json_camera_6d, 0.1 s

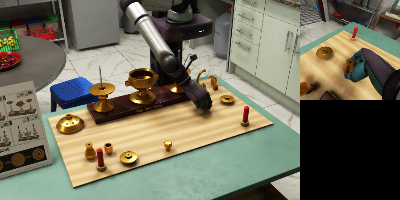R 237 18 1507, 35 64 68, 62 38 -68, 20, tips 15 21 124, 15 69 125, 7 44 73, -10 40 65, -21 39 59. Base. Camera 809, -3 -86 -50
{"arm": {"position": [0.237, 0.018, 1.507], "rotation": [0.700, -0.664, 0.264, 0.621, 0.382, -0.685], "gripper": 0.020, "thumb": [0.015, 0.021, 0.124], "index": [0.015, 0.069, 0.125], "middle": [0.007, 0.044, 0.073], "ring": [-0.010, 0.040, 0.065], "little": [-0.021, 0.039, 0.059]}, "base": [0.000, 0.000, 0.000]}

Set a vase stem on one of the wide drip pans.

{"arm": {"position": [0.237, 0.014, 1.505], "rotation": [0.700, -0.664, 0.263, 0.621, 0.382, -0.685], "gripper": 0.005, "thumb": [0.017, 0.041, 0.120], "index": [0.018, 0.051, 0.121], "middle": [0.007, 0.044, 0.070], "ring": [-0.010, 0.040, 0.062], "little": [-0.020, 0.039, 0.056]}, "base": [0.000, 0.000, 0.000]}
